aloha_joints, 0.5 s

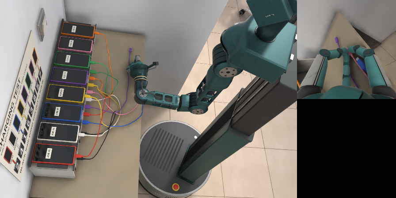R joints -19 -6 99 -97 -78 -92, 447 -113 19, 44 -72 -54, -28 46 -84, 6, tips 0 -7 149, 11 7 152, -12 7 151. Torso joints 663. Base. Camera 205 733 1228, 7 -49 -87, -89 -41 17
[-0.336, -0.107, 1.731, -1.696, -1.359, -1.599, 0.04, 0.000, -0.007, 0.149, 0.011, 0.007, 0.152, -0.012, 0.007, 0.151, 0.663, 0.000, 0.000, 0.000]

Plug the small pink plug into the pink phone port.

[-0.337, -0.109, 1.823, -1.677, -1.350, -1.692, 0.00, 0.000, -0.006, 0.149, 0.003, 0.002, 0.147, -0.004, 0.003, 0.147, 0.663, 0.000, 0.000, 0.000]
